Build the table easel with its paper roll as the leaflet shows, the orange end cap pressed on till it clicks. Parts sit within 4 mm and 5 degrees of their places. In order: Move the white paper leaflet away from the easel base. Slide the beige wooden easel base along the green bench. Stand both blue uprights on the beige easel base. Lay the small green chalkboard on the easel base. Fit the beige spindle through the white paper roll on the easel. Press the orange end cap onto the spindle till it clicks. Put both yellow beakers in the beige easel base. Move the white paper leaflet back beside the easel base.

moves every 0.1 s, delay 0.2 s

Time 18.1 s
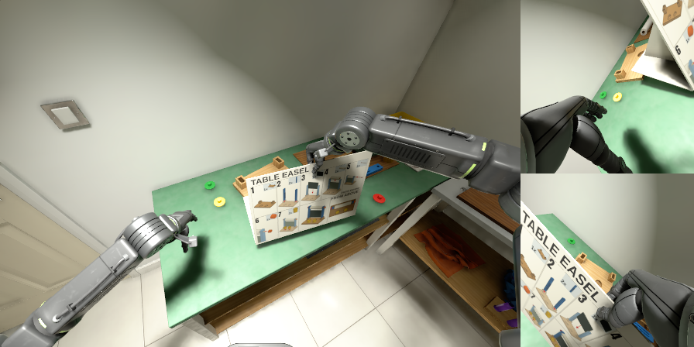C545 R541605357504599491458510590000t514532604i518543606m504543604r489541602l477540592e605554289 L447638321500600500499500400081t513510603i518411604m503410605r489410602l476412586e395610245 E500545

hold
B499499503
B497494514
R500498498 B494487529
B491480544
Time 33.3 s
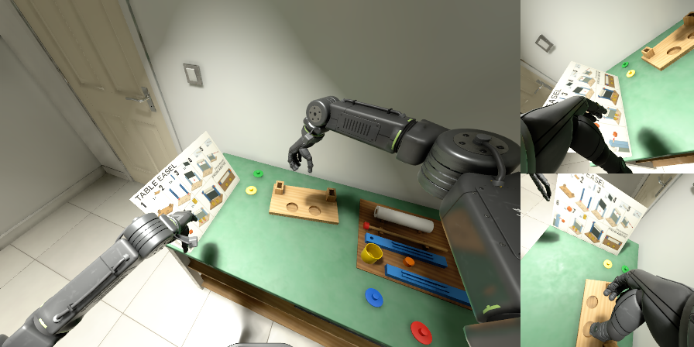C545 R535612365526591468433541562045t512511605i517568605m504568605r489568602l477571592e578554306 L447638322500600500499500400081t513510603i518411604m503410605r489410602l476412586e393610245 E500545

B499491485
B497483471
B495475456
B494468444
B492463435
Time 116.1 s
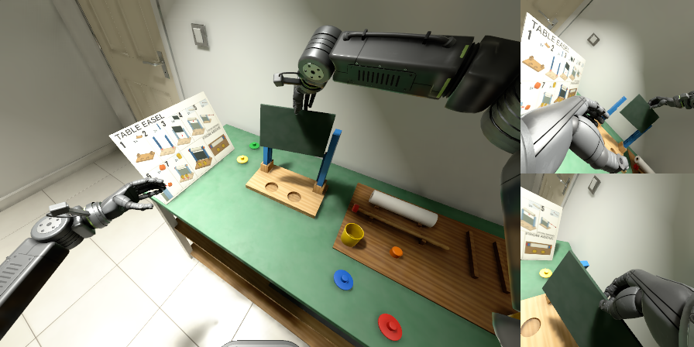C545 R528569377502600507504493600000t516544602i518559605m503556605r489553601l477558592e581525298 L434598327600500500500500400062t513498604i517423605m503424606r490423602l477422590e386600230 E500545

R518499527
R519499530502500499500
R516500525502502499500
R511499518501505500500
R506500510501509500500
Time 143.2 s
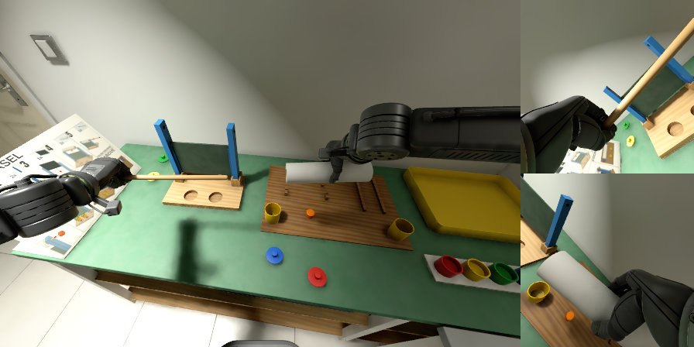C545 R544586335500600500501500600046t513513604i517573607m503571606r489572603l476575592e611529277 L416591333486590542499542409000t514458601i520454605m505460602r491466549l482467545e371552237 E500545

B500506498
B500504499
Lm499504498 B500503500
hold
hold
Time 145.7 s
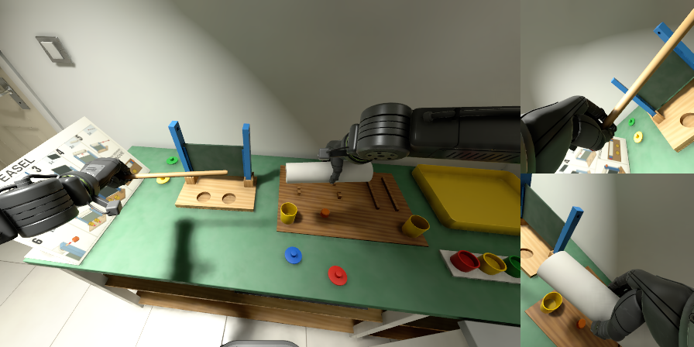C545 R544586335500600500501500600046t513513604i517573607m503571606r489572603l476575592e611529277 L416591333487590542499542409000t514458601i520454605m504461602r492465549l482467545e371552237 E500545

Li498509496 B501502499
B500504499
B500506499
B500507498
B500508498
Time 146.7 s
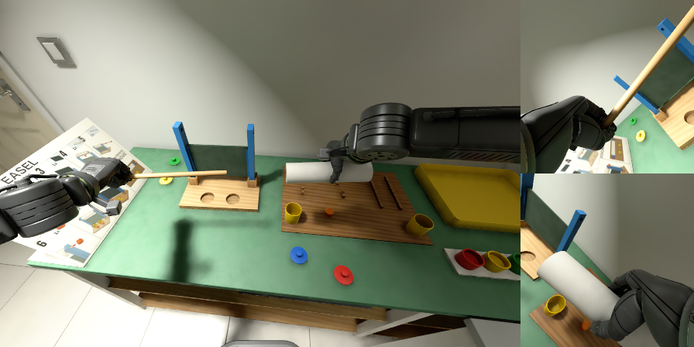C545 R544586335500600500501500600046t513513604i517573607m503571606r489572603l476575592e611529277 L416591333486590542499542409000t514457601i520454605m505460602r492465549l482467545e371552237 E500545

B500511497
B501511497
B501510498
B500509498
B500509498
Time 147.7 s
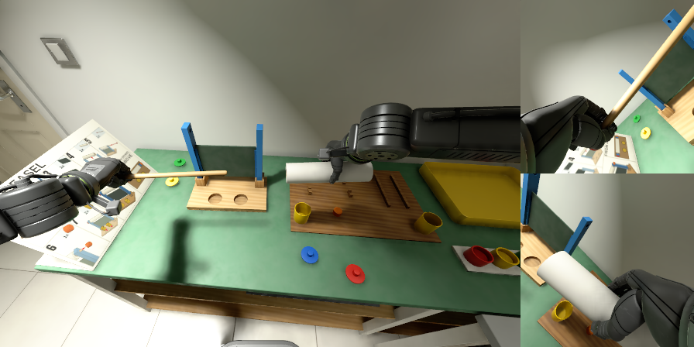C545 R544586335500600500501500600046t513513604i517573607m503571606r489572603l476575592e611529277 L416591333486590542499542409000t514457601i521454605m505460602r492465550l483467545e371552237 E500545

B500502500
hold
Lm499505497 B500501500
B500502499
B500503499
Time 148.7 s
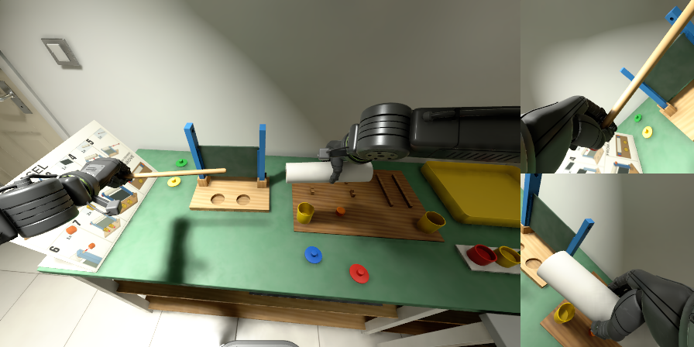C545 R544586335500600500501500600046t513513604i517573607m503571606r489572603l476575592e611529277 L416591333486590542499542409000t515457601i521454605m505461602r493465550l483467545e371552237 E500545

B500510498
B500510497
B500510497
B501510497
B501511498
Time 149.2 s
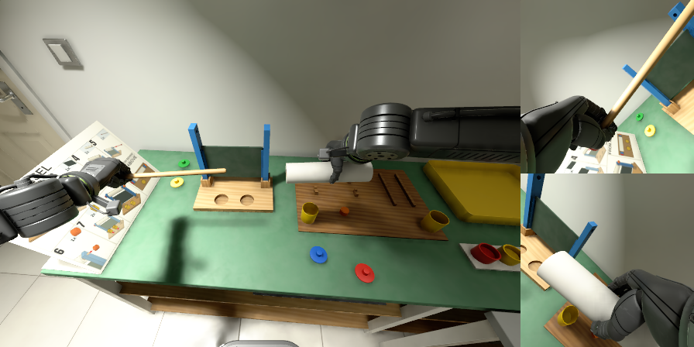C545 R544586335500600500501500600046t513513604i517573607m503571606r489572603l476575592e611529277 L416591333486590542499542409000t515457601i521454605m506461602r493465550l483467545e371552237 E500545

B500511498
B500510498
B500509497
B501509498
B500509498
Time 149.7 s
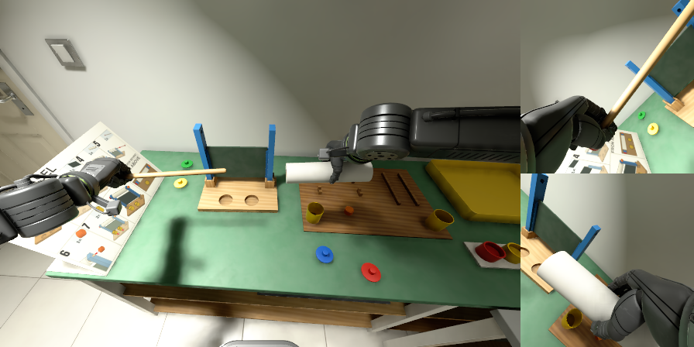C545 R544586335500600500501500600046t513513604i517573607m503571606r489572603l476575592e611529277 L416591333487590542499542409000t515457601i521454605m506461602r493465550l483467545e372552237 E500545

B500508498
B500506498
B501505499
B500504499
hold
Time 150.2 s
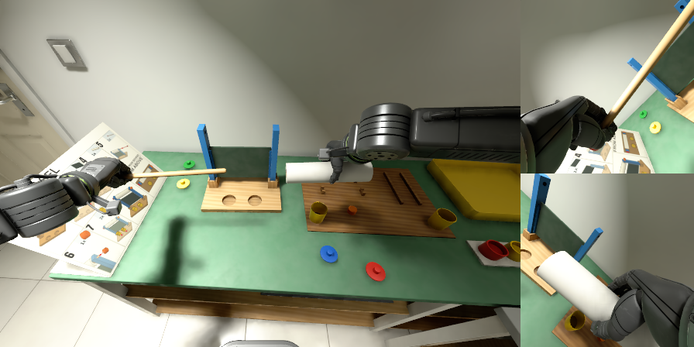C545 R544586335500600500501500600046t513513604i517573607m503571606r489572603l476575592e611529277 L416591333487590542499542409000t515457601i521454605m506461602r493465550l483467545e371552237 E500545

B500501500
B501507499
B501520495
B501531492
B501534492
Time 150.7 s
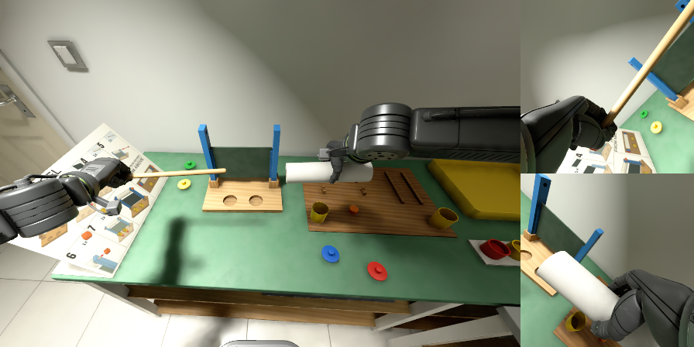C545 R543586335500600500501500600046t513513604i517573607m503571606r489572603l476575592e610529277 L415591333486590542499542409000t515457601i521454605m506461602r493465550l483467545e370552237 E500545

B501525495
hold
hold
hold
hold
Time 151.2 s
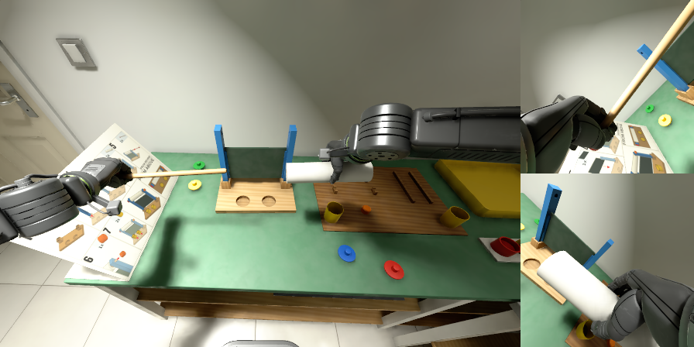C545 R545586335501600500501500600046t513513604i517573607m503571606r489572603l476575592e614529277 L417592333487590542500542409000t515457601i521454605m506461602r493465550l483467545e374552237 E500545

hold
hold
hold
hold
hold
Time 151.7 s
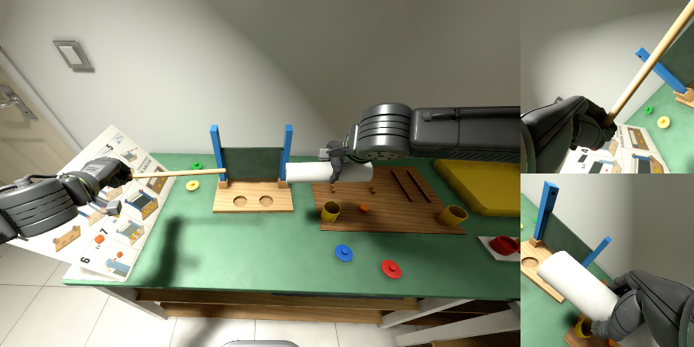C545 R544586335501600500501500600046t513513604i517573607m503571606r489572603l476575592e611529277 L416591333487590542499542409000t515457601i521454605m506461602r493465550l483467545e372552237 E500545

R491499507 L496499508
R477499516500500501500 L489500518501500501500
R461500526500499501500 L481502530501499502500
R452501533500499502500 L476503538501499502500
R447500537e450495539 L474503543502499503500
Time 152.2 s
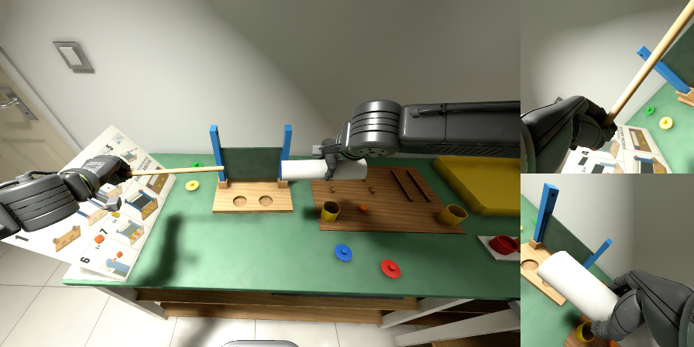C545 R540586338500600500501500600046t513513604i517573607m503571606r489572603l476575592e608529280 L414591336486590542499542409000t515457601i521454605m506461602r493465550l483467545e371553238 E500545

R445500539501499502500e446497538 L473502545502499503500
R444500539501499503500e444500535 L472501546502499503500
R443500539501498503500e443504532 L471500547502499503500
R443501539e441509529 L471501547503499503500
R444500540501499502500e441512525 L471501548503499504500
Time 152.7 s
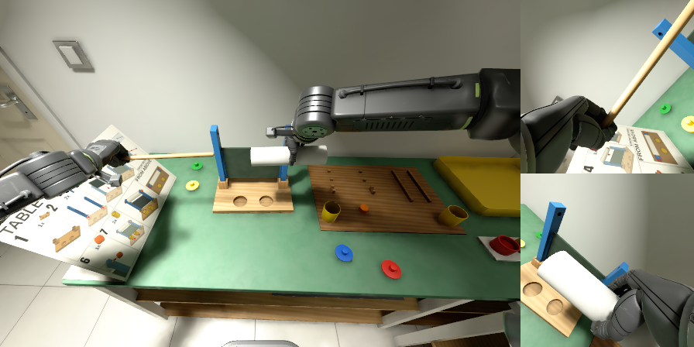C545 R519587353498600499499501600046t513513604i517573607m503571606r489572603l476575592e589527295 L403593354482589543499543410000t515457601i521454605m506461602r493465550l483467545e372560247 E500545

R450500541501499503500e442515522 L472501548503499504500
R458500542 L474501547
R471501541 L482501545502499503500
R483501539 L491502541
R493501536 L502502535
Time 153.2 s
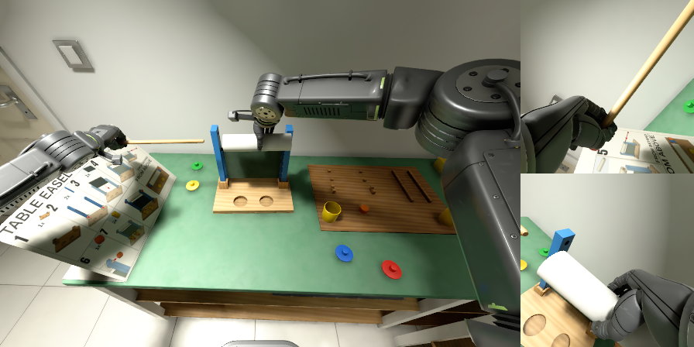C545 R499588370496600498498501600046t513513604i517573607m503571606r489572603l476575592e567531304 L392594373478587545498545411000t515457601i521454605m506461602r493465550l483467545e377568259 E500545

R499500532 L508501527
R501500521 L509500516501500501500
R502499511
hold
hold
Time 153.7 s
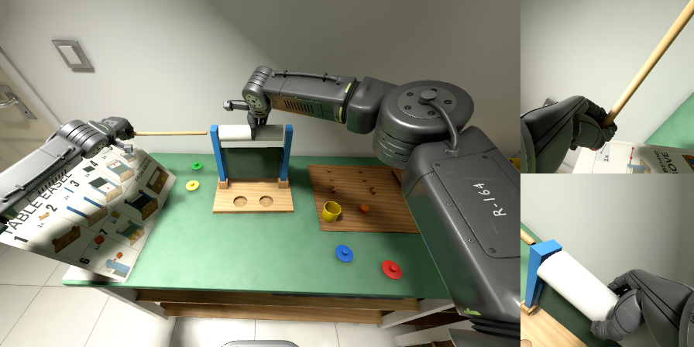C546 R496589383495600499498501600046t513513604i517573607m503571606r489572603l476575592e555538307 L392595385477586545498546411000t515457601i521454605m506461602r493465550l483467545e383572270 E500545

hold
hold
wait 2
R502498499 L503499498
hold
hold
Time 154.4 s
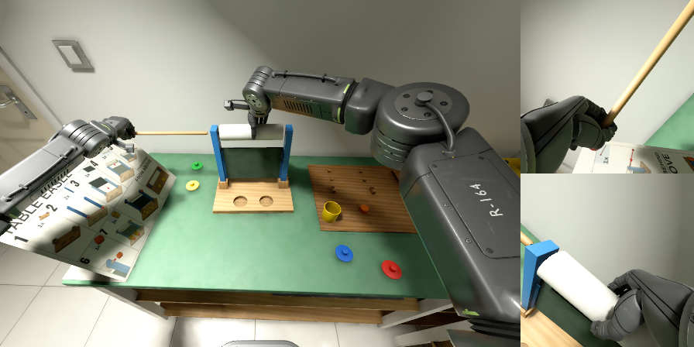C545 R496589384495600499498500600046t513513604i517573607m503571606r489572603l476575592e554539307 L392595386477586546497547412000t515457601i521454605m506461602r493465550l483467545e384572271 E500545

hold
hold
R501498498501499500500 L504498497
L507497496500499501500
L509497495
R501498498500499500500 L510497496
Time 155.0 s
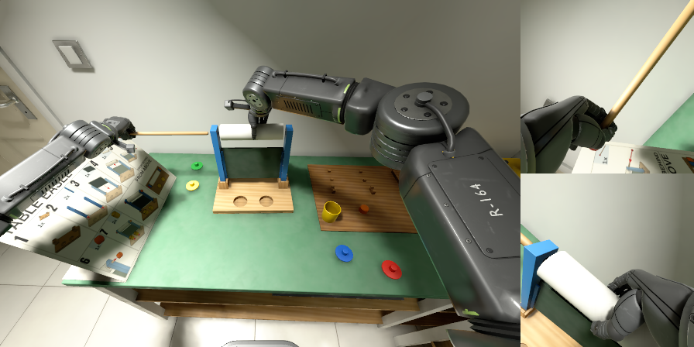C545 R496589384495600500497500600046t513513604i517573607m503571606r489572603l476575592e554539307 L393595385477586546497547412000t515457601i521454605m506461602r493465550l483467545e384572271 E500545

L509498497501499500500
R501498498 L509498498
L510498498
L510498498500500500500
L508499498
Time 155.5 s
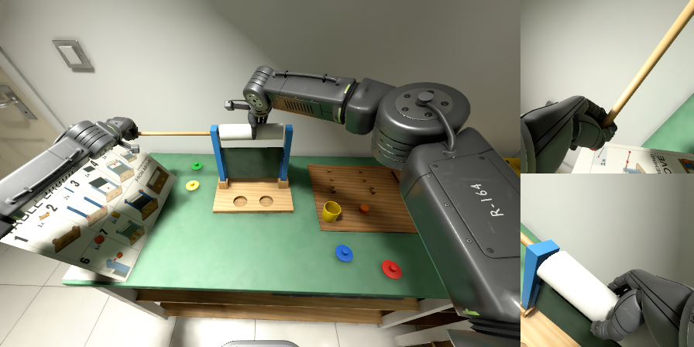C545 R496589384495600500496500600046t513513604i517573607m503571606r489572603l476575592e554539307 L396595385475585546498547412000t515457601i521454605m506461602r493465550l483467545e384573271 E500545

hold
hold
hold
hold
L512498499
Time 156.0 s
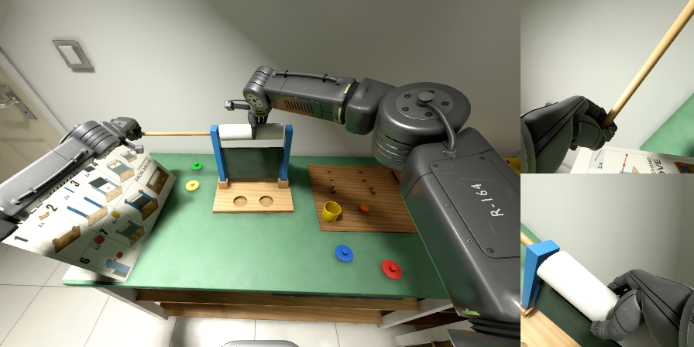C545 R496589384495600500496500600046t513513604i517573607m503571606r489572603l476575592e554539307 L398595384475585546498547412000t515457601i521454605m506461602r493465550l483467545e385574272 E500545

L523498499
L533498499
L539499499e511505514
L546499499e514506517
L553499499e518507521
L557498499
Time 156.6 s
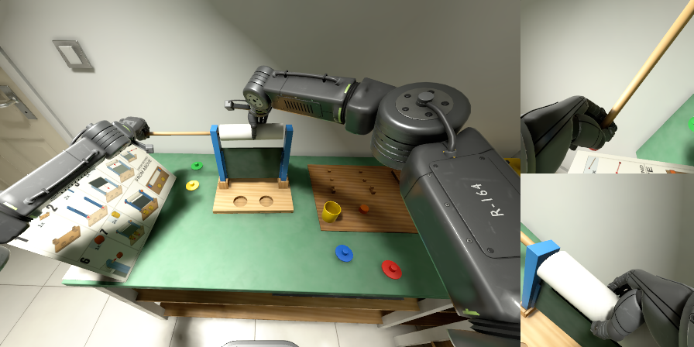C545 R496589384495600500496500600046t513513604i517573607m503571606r489572603l476575592e554539307 L407595384475585546498547412000t515457601i521454605m506461602r493465550l483467545e387575274 E500545

L560498499
L561498499
L561498499
L560498499
L558499499e532506525
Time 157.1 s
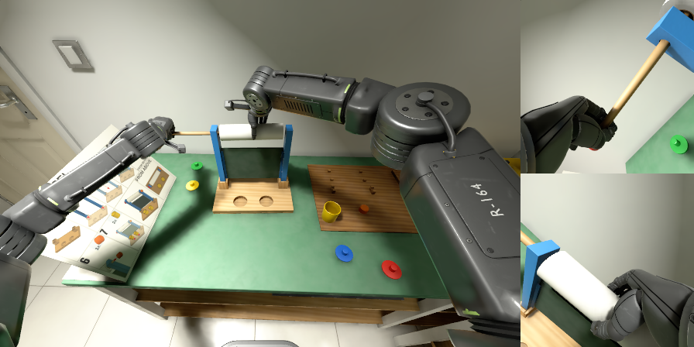C545 R496589384495600500496500600046t513513604i517573607m503571606r489572603l476575592e554539307 L428595385475585546498547412000t515457601i521454605m506461602r493465550l483467545e395579283 E500545

L551499499
L542498499
L528499498
hold
hold
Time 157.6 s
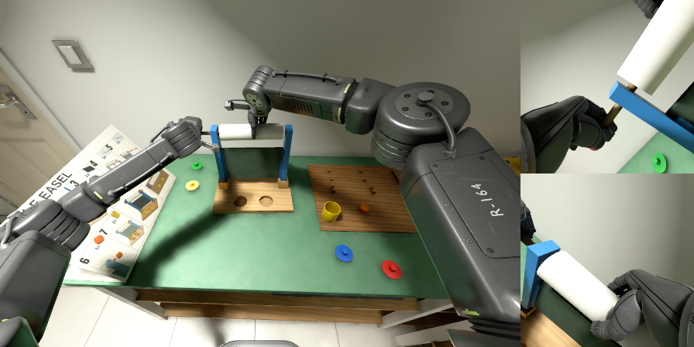C545 R496589384495600500496500600046t513513604i517573607m503571606r489572603l476575592e554538307 L450595385475585546498547412000t515457601i521454605m506461602r493465550l483467545e406581292 E500545

hold
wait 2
Lt501493497i498505498m500502499
Lt500501499i500499500m499500500
Lt499502499i501498500m500499500
Lt499503499i501498500m500498500
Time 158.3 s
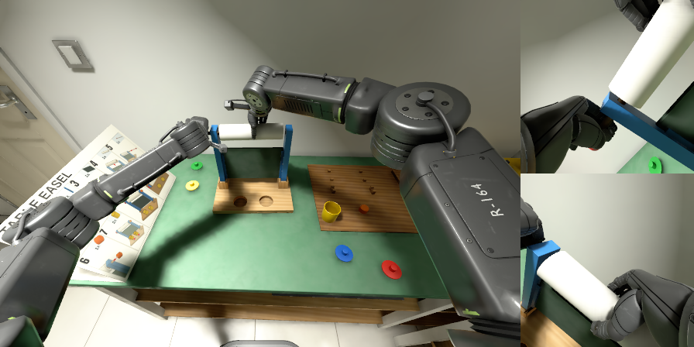C545 R496589384495600500496500600046t513513604i517573607m503571606r489572603l476575592e554538307 L453595385475585546498547412000t515457601i521453605m506461602r493465550l483467545e408582293 E500545

L501499499t499503500i500498500m500496500
Lt499504501i500497500m501495501
Lt498513502i499493500m501487502r500500502l500500501
Lt497520503i499488500m501482503r499500503l500500502
Lt497519503i499491500m501484503r499500503l500501503
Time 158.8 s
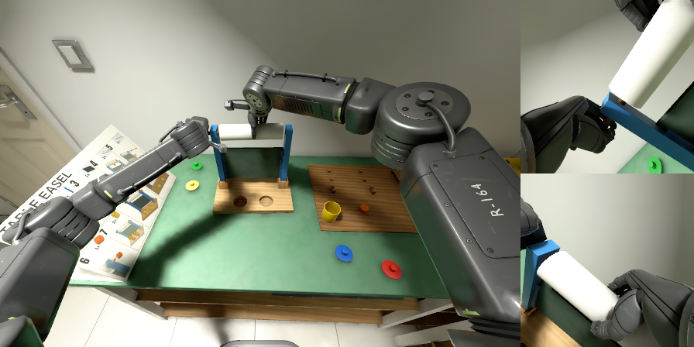C545 R496589384495600500496500600046t513513604i517573607m503571606r489572603l476575592e554538307 L453595385475585546498547412000t516459600i522450606m505459601r493465550l483467545e408582293 E500545

Lt498513502m499490502r499500503l500500502
hold
Lt500503501i499500500r500500503l500500501
Ll500500502
Lr500501503
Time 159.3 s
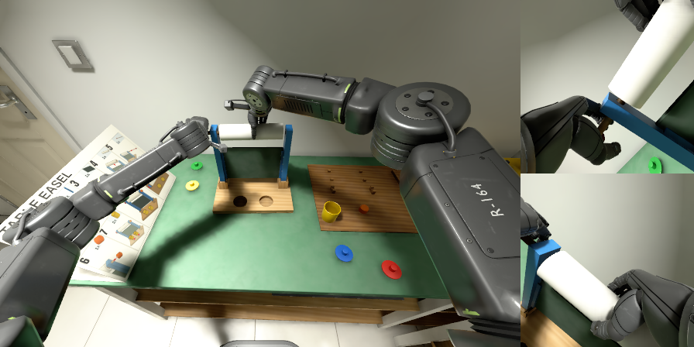C545 R496589384495600500496500600046t513513604i517573607m503571606r489572603l476575592e554538307 L453595385475585546498547412028t512481604i521439606m506440605r492465553l482467548e408582293 E500545

hold
hold
hold
hold
hold
hold
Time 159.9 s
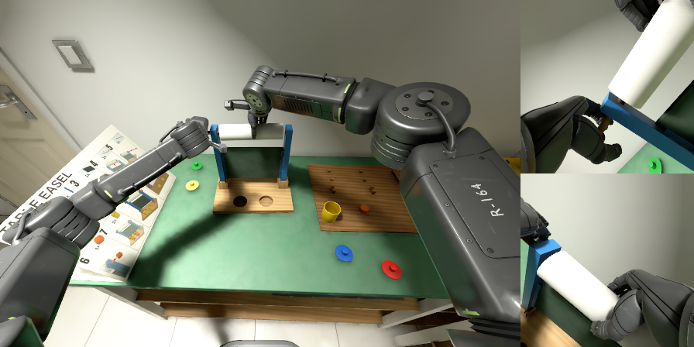C545 R496589384495600500496500600046t513513604i517573607m503571606r489572603l476575592e554538307 L453595385475585546498547412030t512482604i520439606m505439605r492466557l482467550e408582293 E500545

hold
Lr500500499
L497499499500501498500
L491498499500502495500
L486498500500504491500
L482498500500504489500
L481498500500505489500
L480498500500505489500
L481496502501505489500
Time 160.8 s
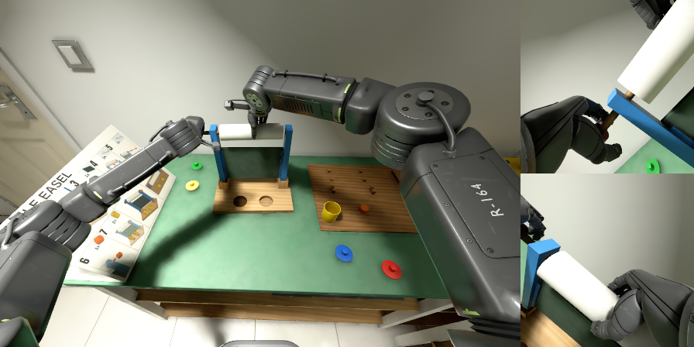C545 R496589384495600500496500600046t513513604i517573607m503571606r489572603l476575592e554538307 L450594385483587546499547412030t512482604i520439606m505439605r492466556l482467550e405582290 E500545

L483494506501504490500
L487491512500503493500
L493488518500502496500
L501488519
L510491513
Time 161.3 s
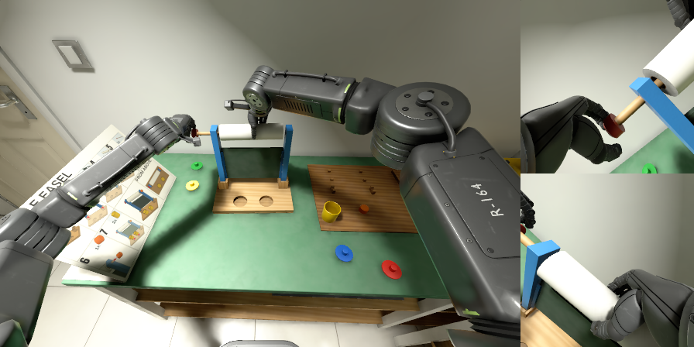C545 R496589384495600500496500600046t513513604i517573607m503571606r489572603l476575592e554538307 L443593387499588547500547412030t512482604i520439606m505439605r492466556l482467550e399581286 E500545

L516494506
L519497501
L520498499
L519498499
L518499499e510500507
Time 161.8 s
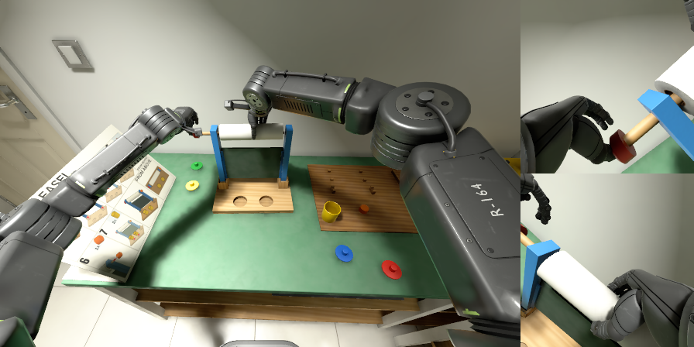C546 R496589384495600500496500600046t513513604i517573607m503571606r489572603l476575592e554538307 L446590392500589547500547411030t512482604i520439606m505439605r492466556l482467550e403579290 E500545

L516499499e509499507
L515499498e508499506
L514499498
L512499498
hold
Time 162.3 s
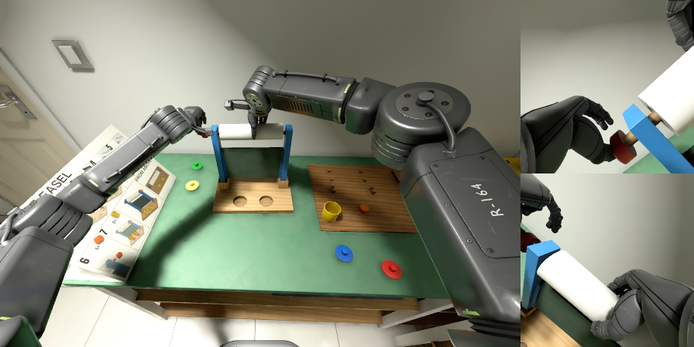C545 R496589384495600500496500600046t513513604i517573607m503571606r489572603l476575592e554538307 L452590393500588547500547412030t512482604i520439606m505439605r492466556l482467550e407580293 E500545

hold
hold
hold
R501500498500500501500
R501502498
R502504497
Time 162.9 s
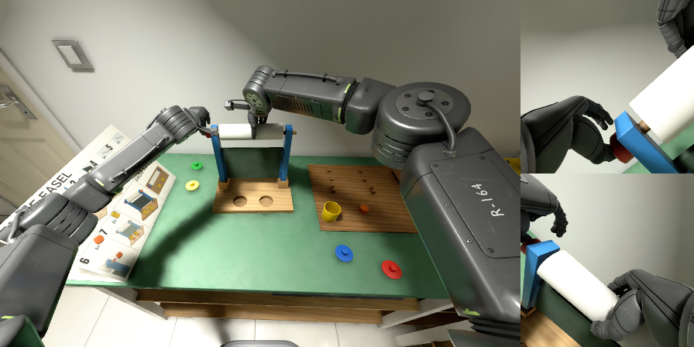C545 R496589384495600500496500600046t513513604i517573607m503571606r489572603l476575592e554538307 L455590392500588547500547412030t512482604i520439606m505439605r492466556l482467550e408580294 E500545

R502505497500499501500
hold
hold
hold
hold
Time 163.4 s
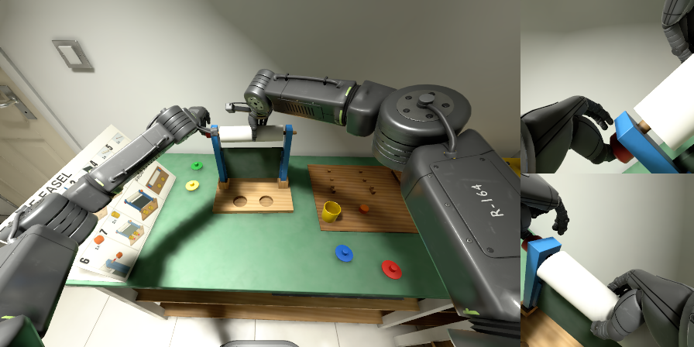C545 R496591383494600500495500600046t513513604i517573607m503571606r489572603l476575592e555539307 L455590392500588547500547412030t512482604i520439606m505439605r492466556l482467550e408580294 E500545

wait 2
R501499498t501510498i500499500m500494499r500498500 L496499499
Rt501500500i500499500m500499500r500499500 L490499499
Rt500499500i500501500m500501500r500501500l500501500 L484499498
Rt499499500i500502500m500502500r500502500l500502499 L481499496
Rt499499500i500503501m500502500r500503500l500503499 L480498491
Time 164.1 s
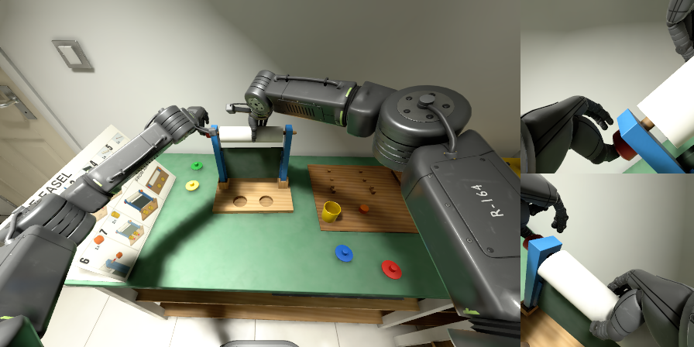C545 R496591383494600499495500600048t514512604i517573607m502572606r489572603l476575592e555540308 L453590393500588547500547412030t512482604i520439606m505439605r492466556l482467550e407580293 E500545

Rt499498500i500503500m500503500r500504500l500504499 L480498486
Rt499488500i500508499m501508499r500508500l500507497 L482498479
R501497499t500484500i500509498m501510499r500510500l500507497 L486497473
R501486499t500487500i500509497 L489498469
R501474497i500506498l499505498e497487497 L491497468
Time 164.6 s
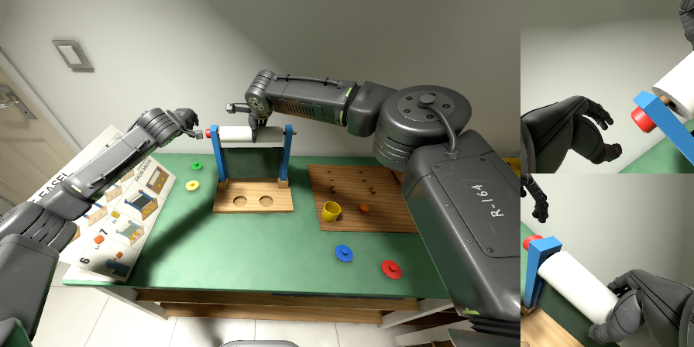C545 R496591383494600499495500600062t512505604i517580607m503578606r489579603l477578591e555539308 L446590388500588547500547412030t512482604i520439606m505439605r492466556l482467550e401580289 E500545

R502468486m500501500r501501499 L491498467
R504468473i500505498 L491497467
R507476454i500503499 L491498467e479493478
R510483441i500502499 L491498467499500500500
R519491434500499500500i501500500 L492500467
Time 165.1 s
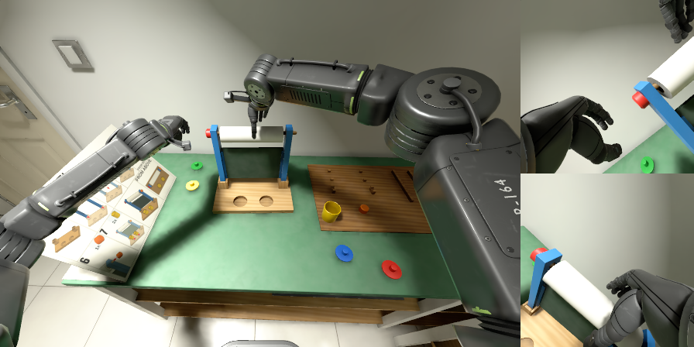C545 R496581379494600500495500600077t513495604i517585605m503584605r490584602l476584588e558534306 L441589376500588547500547412030t512482604i520439606m505439605r492466556l482467550e393580280 E500545

R530497435500498499500i500499500e551480480 L492501467498500500500
R544504445499496499500e558488477 L492501467
R556510457499494498500i500501499e561497475 L492501467498501500500
R565514467499493498500e562506473 L492501467498501501500
R568516473499493497500 L492502468
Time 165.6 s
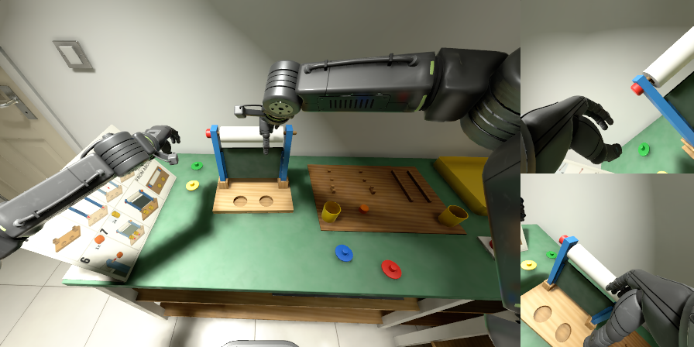C545 R506579356494600501493499600075t513495604i517581607m503584605r490584602l476584588e576525300 L437590363500589546500546411030t512482604i520439606m505439605r492466556l482467550e385577271 E500545

R570517476499493497500 L493502470498500501500
R570517477499492497500 L493502472498500500500
R569517477500492497500 L494501475498500500500
R565516478500493498500e550521455 L495501478498501500500
R556514481500494498500 L496500482
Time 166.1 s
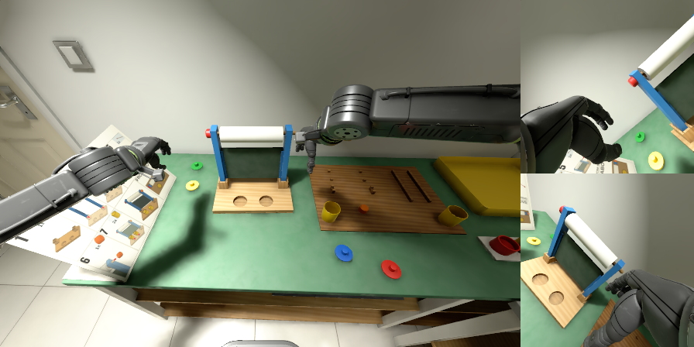C545 R530585347497600500484499599075t513495604i517581607m503584605r490584602l476584588e601529287 L434591352500590544500544410030t512482604i520439606m505439605r492466556l482467550e378572261 E500545

R544511485499495498500 L496500485
R528507490 L497500490499500500500
hold
hold
R501500499500500500500
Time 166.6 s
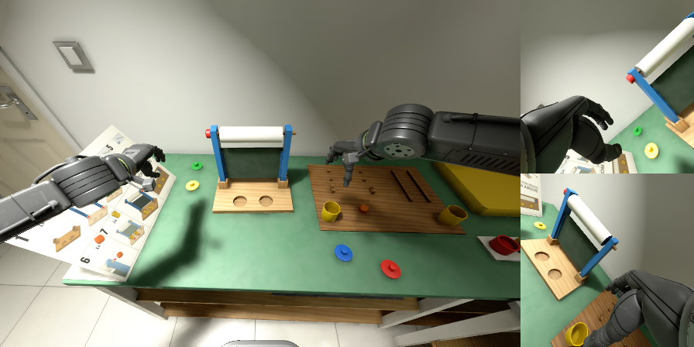C545 R551590340500600500476500597075t513495604i517581607m503584605r490584602l476584588e617537272 L432591345500590543499543410030t512482604i520439606m505439605r492466556l482467550e375568255 E500545

hold
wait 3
L499500499
hold
hold
hold
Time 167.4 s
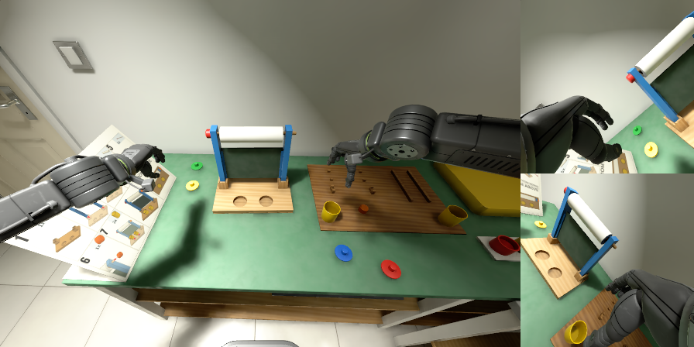C545 R552590340500600500475500597075t513495604i517581607m503584605r490584602l476584588e618537271 L432591345500591542499542409030t512482604i520439606m505439605r492466556l482467550e375568255 E500545

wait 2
Rt500499500i501505498m500501500r500493501l500499501
Rt500497500i502507498m501503500r500475496l502483504
Rt500495499i502508498m502505500r501452475l505458496
Ri502507498m502505500r502458459l506451474
Rr502475461l504467460
Rr501494478l501489466
